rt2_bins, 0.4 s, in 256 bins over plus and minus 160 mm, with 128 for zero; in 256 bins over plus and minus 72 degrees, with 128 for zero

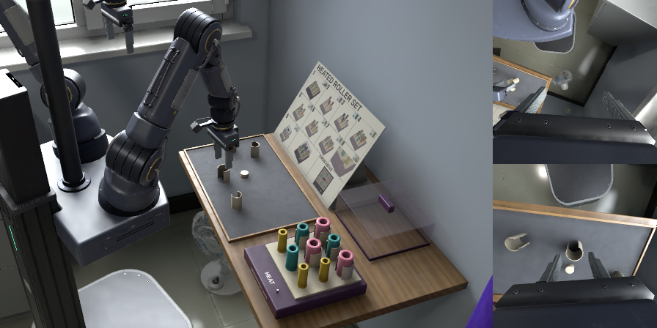R 403 -104 83, 0 -1 -100, 11 99 -1, 52. L 283 258 369, 0 0 -100, 0 100 0, 110. Base. Camera -458 -1268 1161, 51 62 -60, 78 -62 2

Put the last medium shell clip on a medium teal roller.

0 128 128 126 128 128 128 135 128 128 128 128 128 128 0 128 128 128
